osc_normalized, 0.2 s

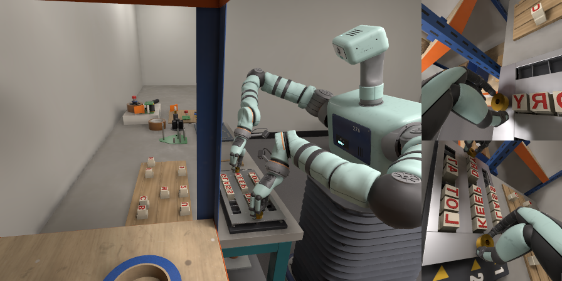R 518 -81 45, 2 -2 -100, 68 74 0, 11, tips 15 23 104, 12 57 105, 6 38 53. L 519 173 44, -1 0 -100, -78 -63 0, 20, tips 13 -17 104, 13 -62 105, 5 -37 62. Base. Camera 744 680 470, -15 -92 -37, -99 16 2

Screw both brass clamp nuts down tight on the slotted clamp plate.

[0.001, -0.001, -0.025, 0.000, 0.000, 0.000, 1.00, -0.008, -0.038, 0.011, -0.005, 0.037, 0.011, 0.000, 0.000, 0.000, 0.000, 0.001, -0.014, 0.000, 0.000, 0.000, 0.49, 0.000, 0.000, 0.000, 0.000, 0.000, 0.000, 0.000, 0.000, 0.000, 0.000, 0.000, 0.000]
